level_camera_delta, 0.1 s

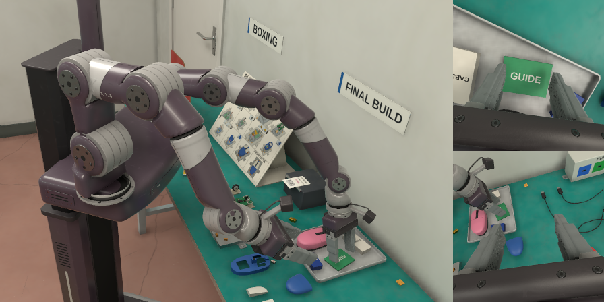R 208 660 700, 80 54 26, 30 1 -95, 70. L 384 859 891, 19 95 -24, -79 0 -61, 61. Base. Camera 1698, 3 52 85, 100 -6 0

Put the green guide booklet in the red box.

R500500500 L500499500500500500499 B500500500
